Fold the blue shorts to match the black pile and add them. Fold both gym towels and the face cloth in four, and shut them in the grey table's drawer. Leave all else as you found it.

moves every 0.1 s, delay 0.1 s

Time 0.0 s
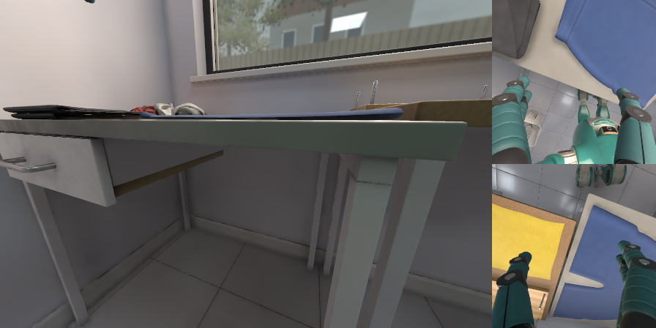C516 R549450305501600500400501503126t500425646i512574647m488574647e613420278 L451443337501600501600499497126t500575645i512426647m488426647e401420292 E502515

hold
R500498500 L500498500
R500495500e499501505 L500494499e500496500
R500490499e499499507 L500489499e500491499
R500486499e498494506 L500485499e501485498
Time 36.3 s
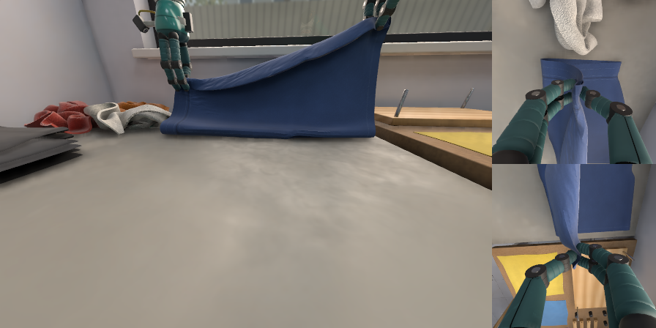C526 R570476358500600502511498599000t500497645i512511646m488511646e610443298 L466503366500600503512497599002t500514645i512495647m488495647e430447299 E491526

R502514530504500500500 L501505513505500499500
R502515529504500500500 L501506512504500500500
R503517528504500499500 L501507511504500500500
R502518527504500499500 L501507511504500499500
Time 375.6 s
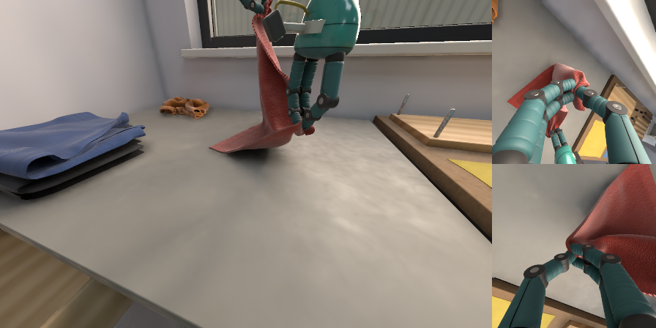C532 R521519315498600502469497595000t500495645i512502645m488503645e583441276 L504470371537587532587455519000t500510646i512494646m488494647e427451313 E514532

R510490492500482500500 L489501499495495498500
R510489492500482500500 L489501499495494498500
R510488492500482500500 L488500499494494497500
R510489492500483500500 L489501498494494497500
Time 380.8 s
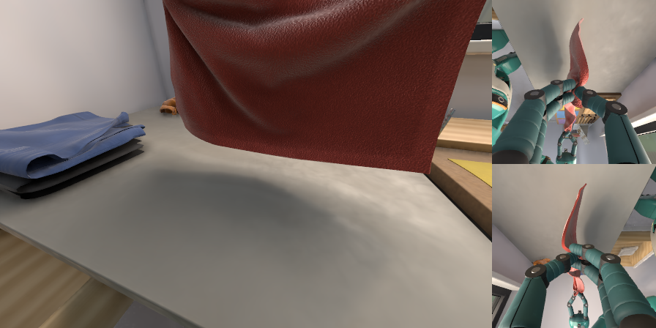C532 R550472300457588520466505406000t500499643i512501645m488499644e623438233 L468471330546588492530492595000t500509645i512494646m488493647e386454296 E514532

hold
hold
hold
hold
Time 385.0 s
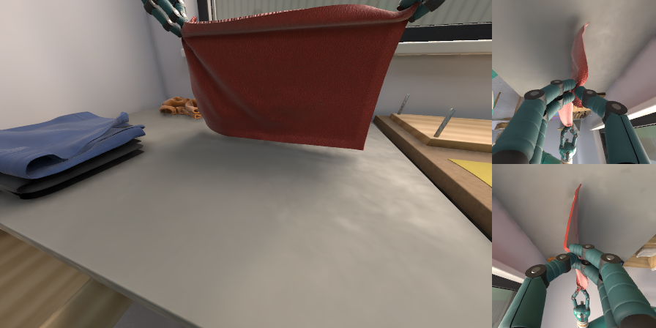C532 R555482326454584529465513407000t500499643i512501645m488499644e619446245 L463482358555583495529486595000t500509646i512494646m488494647e394461302 E514532

R497516482502501499500 L492516483502499500500
R496516482502501499500 L492515483502499500500
R496516483e506498487 L493515483
R496515482501500499500 L493516483501500500500
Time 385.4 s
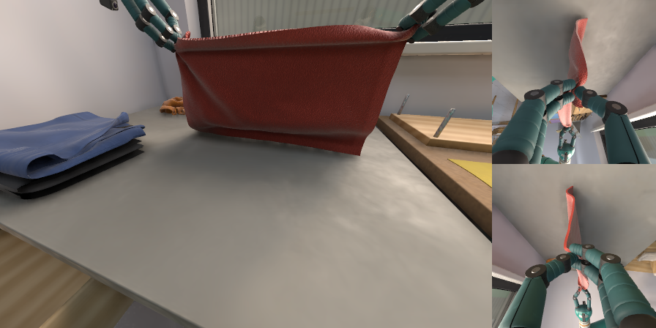C532 R553489320455583533464517408000t500499643i512501645m488499644e623447239 L460489351556583499527483595000t500509646i512494646m488494647e384463295 E514532

R496514482501500499500 L492516483501500499500
R496515481501500499500 L492515482
R496515481501501499500 L492514482501499500500
R496515481 L493514482
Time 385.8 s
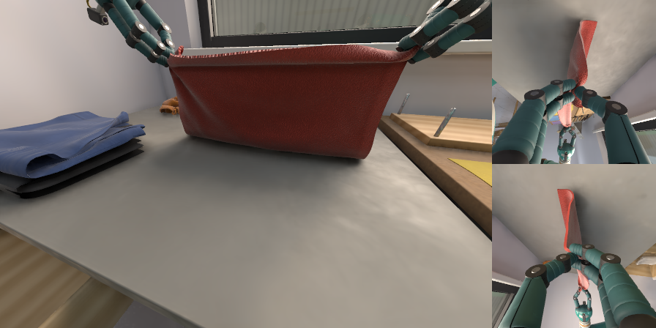C532 R551495312456583534464519409000t500499643i512501645m488499644e625447235 L458495344557582500527481594000t500509646i512494646m488494647e377464288 E514532

R496514481 L493514481501500500500
R496514481 L493514482
R496514481501500500500 L492513482
R496513480 L492513481
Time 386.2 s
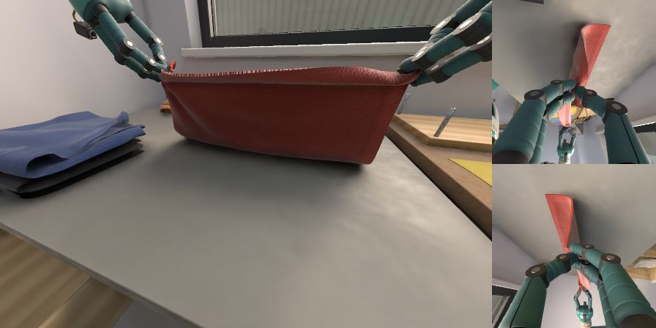C532 R548501305456583535463519409000t500499643i512501645m488499644e626448231 L456501337557582502526480594000t500509646i512494646m488494647e371462281 E514532

R495513479 L492513480
R495512480 L492512480
R495513480 L492512480
R495512480 L493511481
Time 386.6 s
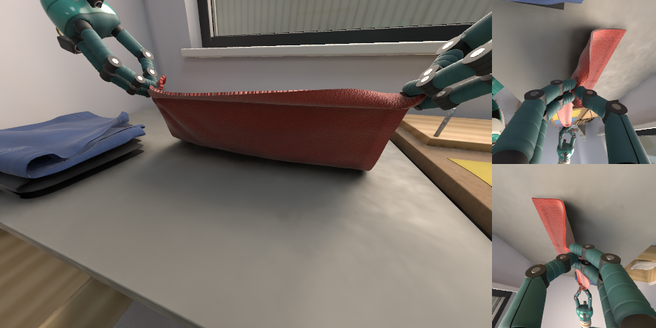C532 R546507297456582536463520409000t500499643i512501645m488499644e628449227 L453507329557582502526479594000t500509646i512494646m488494647e367457274 E514532

R496510482 L493510483
R497508484 L494508485
R498506487 L495506488
R498505490 L496504491
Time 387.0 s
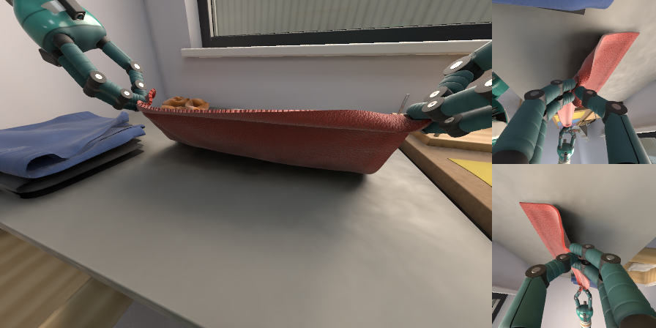C532 R543511290456582536463520409000t500499643i512501645m488499644e629450225 L450511322557582502526479594000t500509646i512494646m488494647e365451268 E514532

L498502495
hold
L499500499
hold
hold
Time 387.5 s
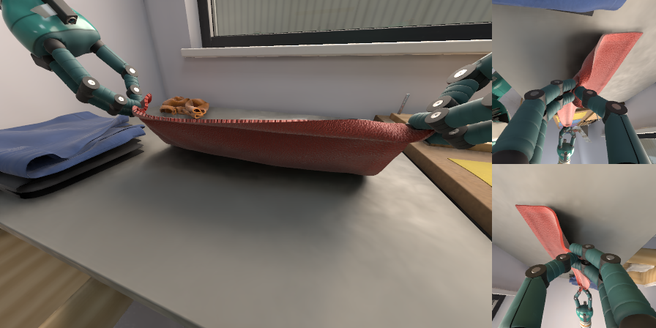C532 R542512288456582536463520409000t500499643i512501645m488499644e629451225 L450512320557582502526479594000t500509646i512494646m488494647e364448267 E514532

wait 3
R502498501498500499500 L500498502499500502500
R503497504496499500500 L501496505497501503500
R503496508494498500500e498495507 L503495509494501503500
R504494511492498501500 L504494513493502503500
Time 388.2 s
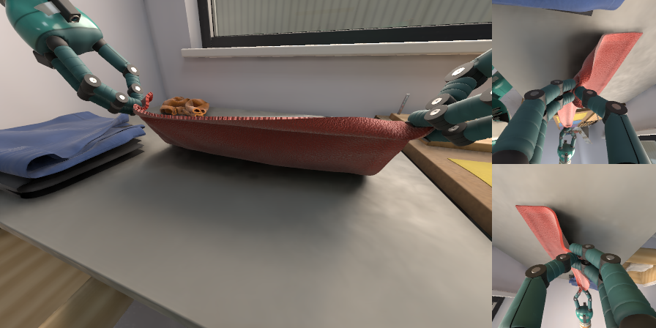C532 R543512289456583533464517409000t500499643i512501645m488499644e629450226 L450512321555583500527482595000t500509646i512494646m488494647e365451269 E514532

R505494515490498501500 L505494517491502505500
R506496517489497502500 L507496519490502506500
R507499519490497502500 L507499521491502506500
R507501518491498501500 L507501521491503505500
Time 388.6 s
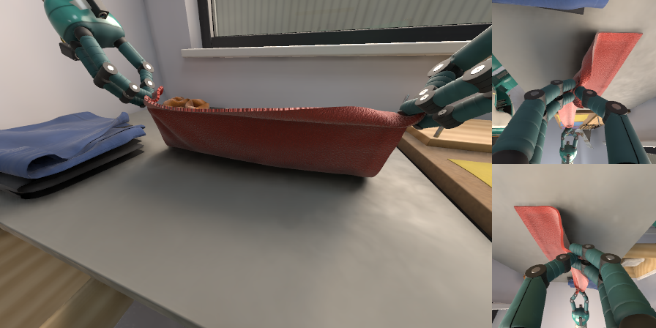C531 R549510296453586521466504406000t500499643i512501645m488499644e631451233 L458510329550585487532495595000t500509645i512494646m488494647e376465284 E514532

R507504518491498501500 L506504520492503505500
R507506518491498501500 L506506520493502505500
R507508517492498501500 L506507520493501504500
R508508517492498501500e490506519 L506508520493501504500
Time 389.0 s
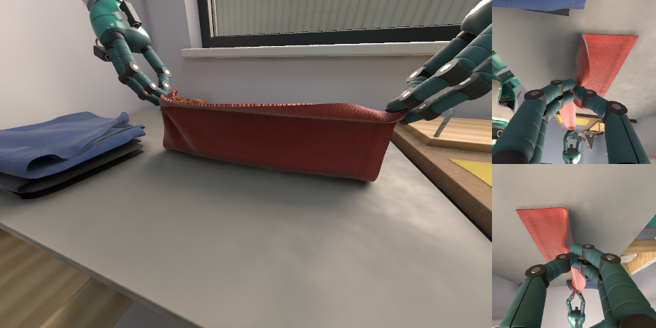C532 R547512303450587508470491405000t500499643i512501645m488499644e623454240 L456511335544586476534509593000t500509645i512494646m488494647e382471292 E514532

R508510517492498501500 L505510519494502504500
R507511517493498501500 L505511519494502504500
R507513515493498500500 L505513518494502504500
R507514514493498500500 L505514516494502504500
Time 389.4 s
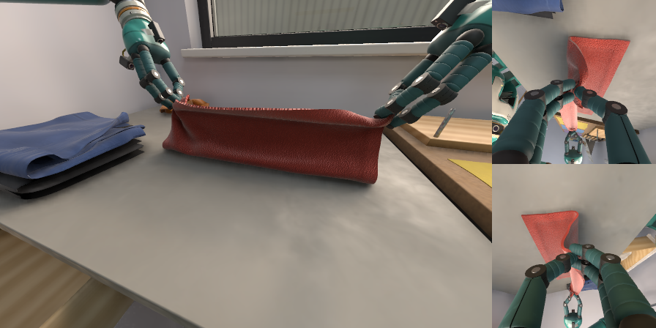C532 R549516310448586497473480406000t500499643i512501645m488499644e619458248 L458516343539586466536519591000t500509645i512494647m488494647e394475301 E514532

R506516514494498500500 L504515515495501504500
R506517513494499500500 L503515515496501504500
R506517512495499499500 L503516514497501504500
R506517512496499498500 L503517513498501503500
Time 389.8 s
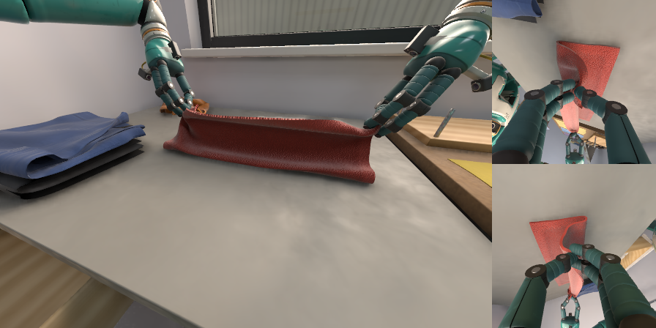C532 R551522316448585488476472407000t500499643i512501645m488499644e614463256 L461522350534584459537528588000t500509645i512494647m488494647e407476307 E514532

R506518511497499498500 L502518513499501503500
R505518510497499498500e488506512 L502518512500501503500
R505517508 L502517510500500503500
R504514507 L500514508500500502500
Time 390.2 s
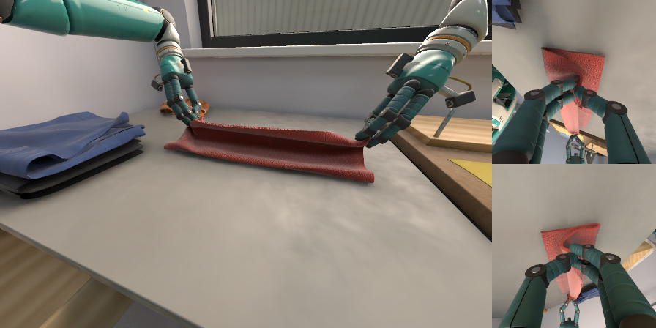C532 R553530321449585483477468408000t500499643i512501645m488499644e608467261 L462530355530584456538532587000t500509645i512494647m488494647e418478310 E514532

R504511505499500499500 L500510506500500502500
R503508503 L499508504
R503505501 L499504503500500501500
L498502501
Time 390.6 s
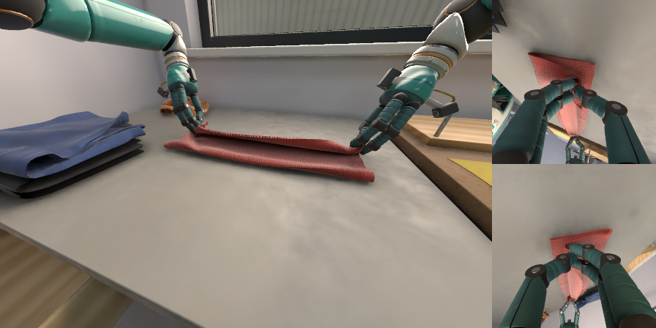C532 R554534323450585482477467408000t500499643i512501645m488499644e605470264 L463534357529585455537533587000t500509645i512494647m488494647e425478312 E514532

hold
hold
R501497496500501499500 L498498499501499500500
R500494494501501499500 L497494496
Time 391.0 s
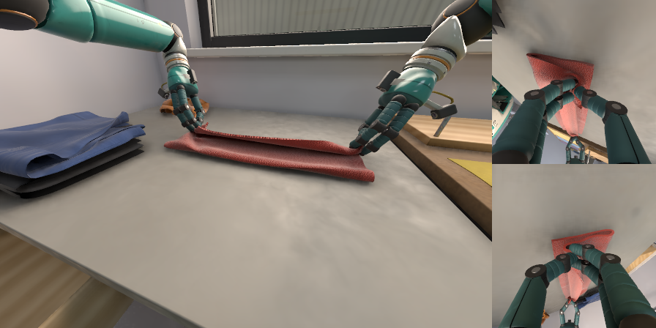C532 R554535324450585482477467408000t500499643i512501645m488499644e605470264 L463534358529585455537533587000t500509645i512494647m488494647e426478312 E514532

R499489492502502499500 L495490492502498499500
R498486490503502499500 L495487490503497498500
R496484486504503499500 L494485486504497497500
R495483483505503499500 L493484482504497497500
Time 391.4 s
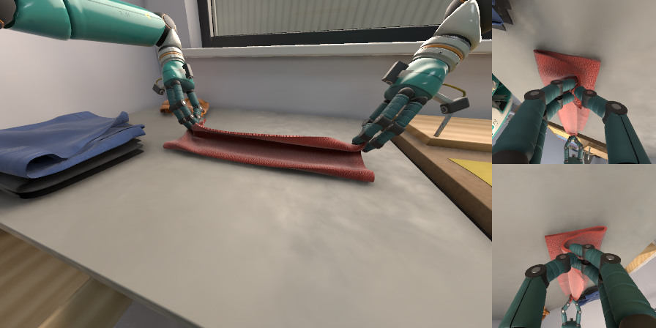C532 R553531321450586486474470408000t500499643i512501645m488499644e609467260 L462531355531585459536530589000t500509645i512494647m488494647e415478310 E514532

R494483481505503500500e517484480 L492484480505497497500
R494484480506503500500 L492485479505497497500
R494486479506503499500 L492486478506498496500
R493489479507502499500 L492488476506498496500
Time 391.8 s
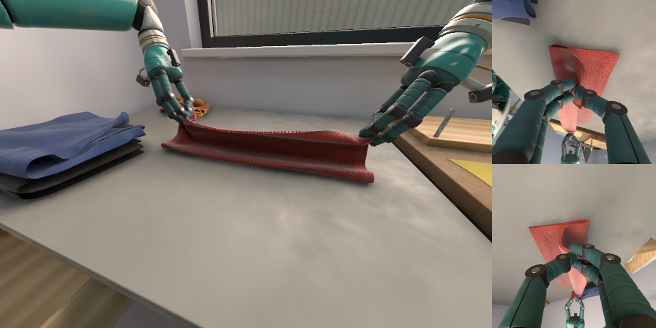C532 R550524314450587496470479407000t500499643i512501645m488499644e616462252 L460524347537587467533521592000t500509645i512494647m488494647e399478303 E514532

R493489478507502499500 L492489476506498496500
R493489477507502499500 L492490476506498496500
R492491477507502499500 L492492475506498497500
R492493477507502499500 L491493474506498497500
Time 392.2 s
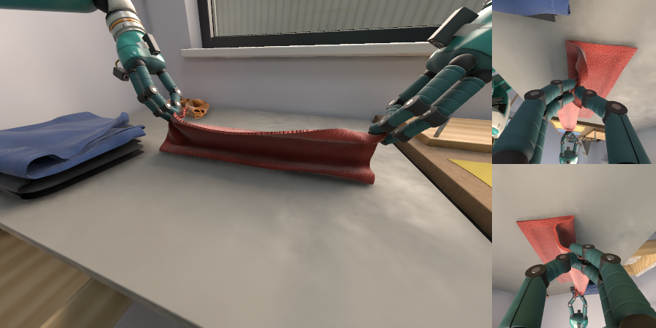C532 R547520305452587507467489406000t500499643i512502645m488499644e622457244 L457520338543587476531511594000t500509645i512494646m488494647e384475294 E514532

R492496476507502498500e508489482 L491496474506498497500
R492499476507502498500e507488483 L491498474507498497500
R492502476507501498500e506493485 L492501474507498497500
R493504476506501498500 L492504474506499497500
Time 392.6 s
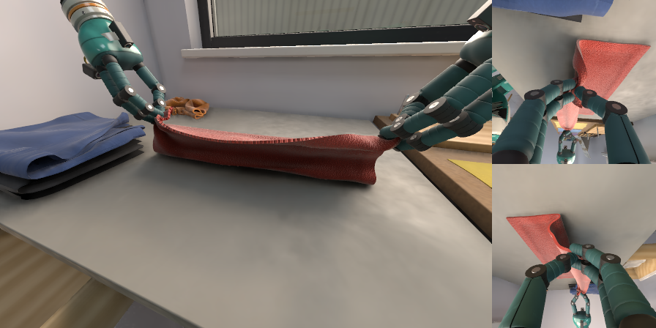C532 R543518295454587518464500407000t500499643i512502645m488499644e625453236 L453519328547587486529500596000t500509645i512494646m488494647e373469282 E514532

R494505480506501498500 L494505477505499498500
R494505484505501499500 L495505481505499498500
R496505487503501499500 L496505486
R497504491502501499500 L497504489502499499500
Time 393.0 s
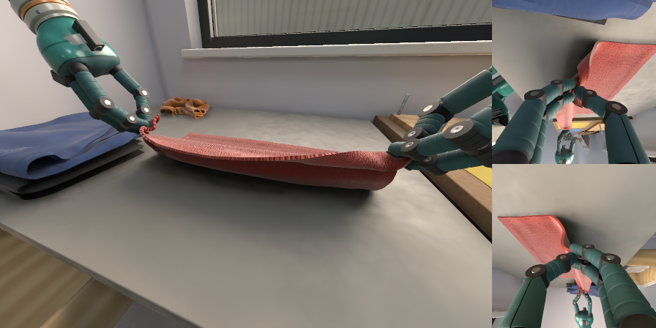C532 R541520287457586526462509408000t500499643i512502645m488499644e627453232 L450521319550586495526491596000t500509645i512494646m488494647e366460272 E514532

R499502496
hold
hold
R500500500
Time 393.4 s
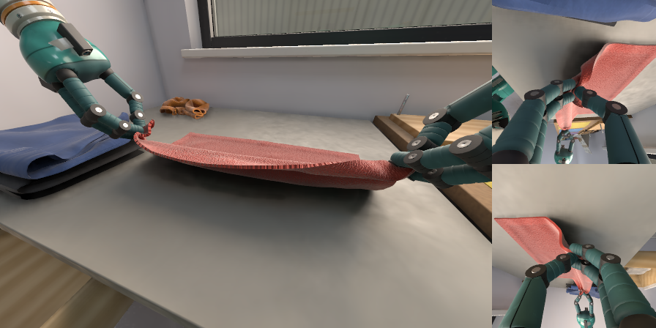C532 R540521285458586528462511408000t500499643i512502645m488499644e627453231 L450522316551586497525489596000t500509645i512494646m488494647e364456269 E514532

hold
hold
hold
hold
